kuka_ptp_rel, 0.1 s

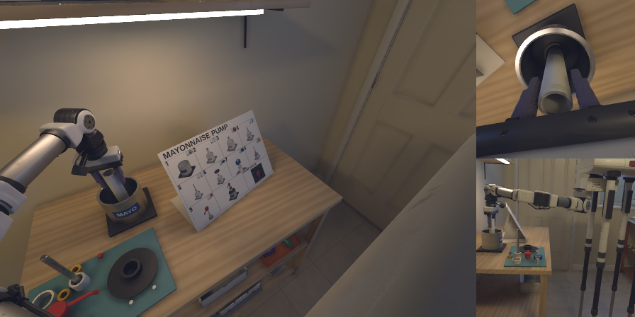R joints -44 96 87 81 84 94 157, 829 34 166, 1 0 -100, 24 97 0, 45. Torso joints 686. Base. Camera 239 -49 636, 62 -44 -65, -58 -82 0

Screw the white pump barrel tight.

PTP_REL {A1 -0.06, A2 0.02, A3 0.00, A4 0.14, A5 -0.02, A6 0.00, A7 -0.39}
GRIP(48.5)
